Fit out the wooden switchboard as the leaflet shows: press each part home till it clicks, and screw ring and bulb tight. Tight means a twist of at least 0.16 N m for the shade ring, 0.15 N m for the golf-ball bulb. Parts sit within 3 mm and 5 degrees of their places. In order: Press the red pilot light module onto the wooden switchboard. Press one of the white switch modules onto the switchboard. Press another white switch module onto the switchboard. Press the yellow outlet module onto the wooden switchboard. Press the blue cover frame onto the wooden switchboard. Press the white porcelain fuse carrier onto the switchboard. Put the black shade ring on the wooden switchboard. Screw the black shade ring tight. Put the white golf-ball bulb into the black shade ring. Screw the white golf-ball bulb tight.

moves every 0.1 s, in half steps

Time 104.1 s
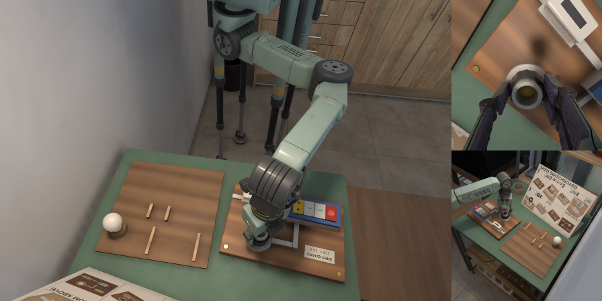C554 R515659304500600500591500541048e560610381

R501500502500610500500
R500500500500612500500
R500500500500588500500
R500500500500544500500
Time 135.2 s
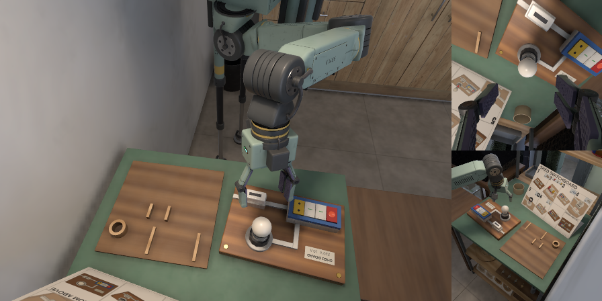C554 R514621312502594466595509530080e570588398

R497472524469482508500
R498484515481490506500
hold
R500500500498498501500
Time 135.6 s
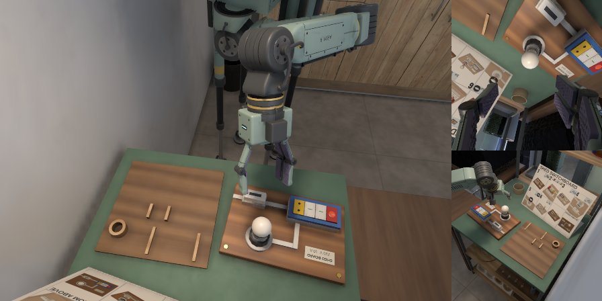C554 R514617315503587451591517537080e575587406

hold
R500500500
hold
hold
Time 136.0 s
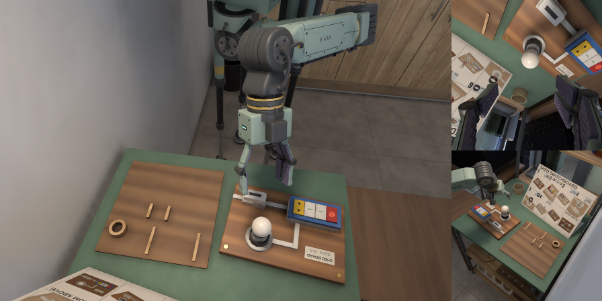C554 R514617315504587451591517537081e575587406

hold
hold
hold
hold
